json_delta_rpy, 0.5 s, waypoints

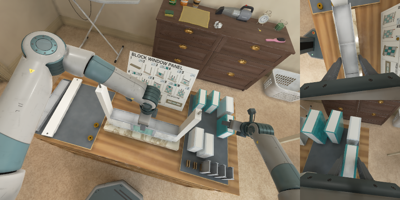R 885 -260 103, 43 15 -89, 34 -94 0, 50. L 580 144 164, 0 0 -100, 94 34 0, 67. Base. Camera 339 33 878, 45 20 -87, 56 -82 10

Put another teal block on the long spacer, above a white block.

{"right": {"position": {"x": 0.7, "y": 0.3, "z": 31.2}, "rotation": {"roll": -0.1, "pitch": 0.0, "yaw": 0.0}, "grip": 0.31}, "left": {"position": {"x": -32.4, "y": 2.2, "z": 45.2}, "rotation": {"roll": 0.2, "pitch": -0.3, "yaw": 0.0}}, "base": {"forward": -0.1, "left": 0.5, "turn_left": 0.0}}
